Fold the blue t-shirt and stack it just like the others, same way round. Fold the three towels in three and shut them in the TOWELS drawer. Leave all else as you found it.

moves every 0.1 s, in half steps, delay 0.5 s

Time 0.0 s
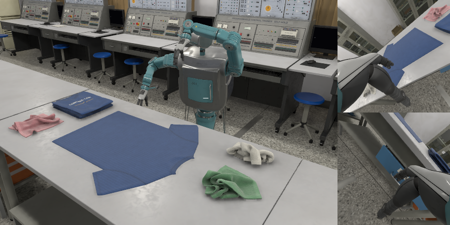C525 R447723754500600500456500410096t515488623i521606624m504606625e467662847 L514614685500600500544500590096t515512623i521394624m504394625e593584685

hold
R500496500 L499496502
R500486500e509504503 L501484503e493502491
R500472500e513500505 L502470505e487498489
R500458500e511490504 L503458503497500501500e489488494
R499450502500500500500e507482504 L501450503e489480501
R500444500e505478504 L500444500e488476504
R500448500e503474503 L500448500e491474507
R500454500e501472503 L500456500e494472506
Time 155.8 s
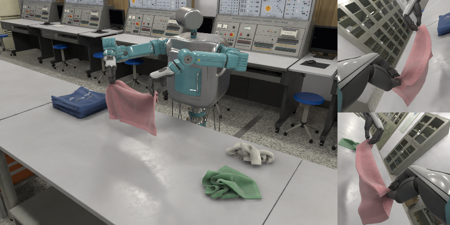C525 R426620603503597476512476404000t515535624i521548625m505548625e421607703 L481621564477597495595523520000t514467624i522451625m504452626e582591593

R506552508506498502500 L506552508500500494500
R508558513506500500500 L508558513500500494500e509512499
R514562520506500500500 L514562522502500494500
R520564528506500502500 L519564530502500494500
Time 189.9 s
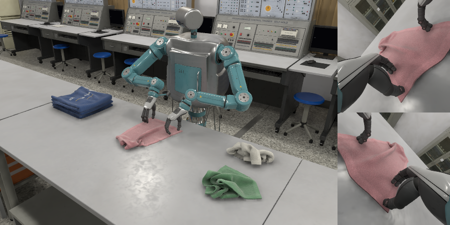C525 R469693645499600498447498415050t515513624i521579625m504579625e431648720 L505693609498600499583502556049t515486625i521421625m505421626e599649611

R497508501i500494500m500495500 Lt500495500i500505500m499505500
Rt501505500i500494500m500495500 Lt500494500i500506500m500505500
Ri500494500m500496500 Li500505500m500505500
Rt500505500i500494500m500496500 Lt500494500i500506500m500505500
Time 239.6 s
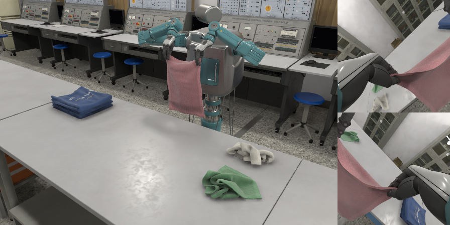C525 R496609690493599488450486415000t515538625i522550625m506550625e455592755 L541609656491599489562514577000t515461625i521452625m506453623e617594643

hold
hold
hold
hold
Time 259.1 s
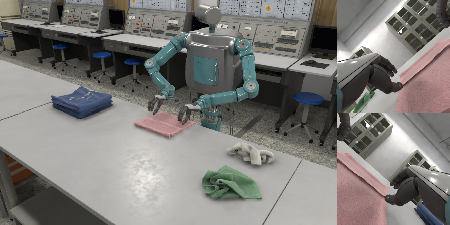C525 R474685659461570440462428441030t515524624i521569625m504570625e466643761 L518685625452570446546572552030t515476624i521431625m504431625e623651661

hold
hold
hold
hold
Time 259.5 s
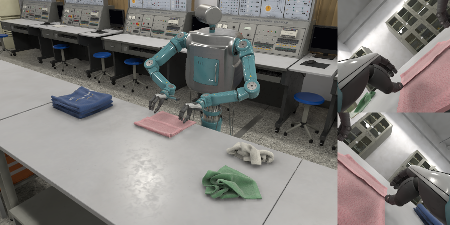C525 R474684660461570440462428442030t515524624i521569625m504570625e466643762 L519684626452570446546572552030t515476624i521431625m504431625e624650661

hold
L499500497
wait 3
R503498499t500494500i500506500m500506500 L502498501499500502500t500506500i500494501m500494500
R504496499497500501500t500488500i500512500m500511500e500496494 L504496501t500511500i500488501m500488500
R506494500497500503500t500484500i500516500m500516500 L506494500497500503500t500516500i500484500m500484500
R506494500495500502500t500487500i500513500m500513500 L507494498495500502500t500513500i500487500m500487500
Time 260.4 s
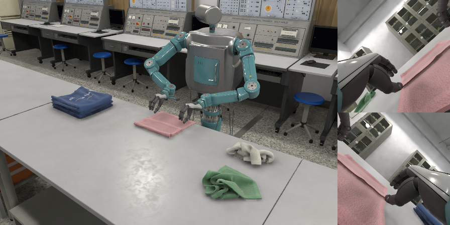C525 R474684660461570440462428442030t515524624i521569625m504570625e466643762 L518684625452570446546572552030t515476624i521431625m504431625e624650661

R506496500495500502500 L509494499494500504500
R508498501494500504500t500496500m500503500 L508496501496500505500
R508500501 L508498503496500505500
R508502503497500503500 L508500503
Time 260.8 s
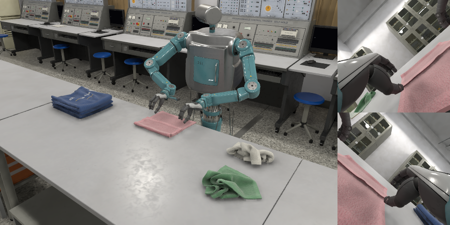C525 R475683660460568439463427443055t515512624i521583626m504583625e466643761 L519683625451568445545573551056t515488625i521417626m504417626e625650661

R506504502 L506504502
R505508504 L506508502
R505508504 L505510504
R505510504 L505510504
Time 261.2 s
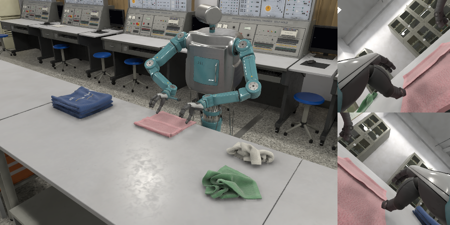C525 R477683660459565436465424445066t515506624i521587625m504587625e467644761 L521683625449565443543576549066t515493624i521413626m504413625e627651661

R504510501 L503510503
R502508501 L502508501
R502504501
L500502500
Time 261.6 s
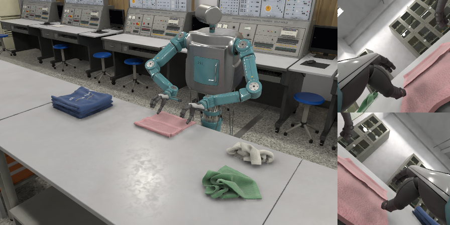C525 R478684660458564436465423446066t515506624i521587625m504587625e468645761 L522684626449565443543576548066t515493624i521413626m504413625e628652662

hold
hold
hold
L500502500t500501500
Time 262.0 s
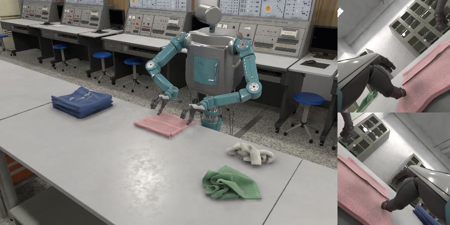C525 R478686661458564436465423446066t515507624i521587625m504587625e468646761 L522685626449564443543576548066t515493624i521413626m504413625e628652663

R500502500 L500504500
R500504500 L500506500
Rt501499500 L500506500
R501502503 L503506503
R502502505 L504506506t500503500
R504504508 L506504508
R506502508 L507504509t500506500
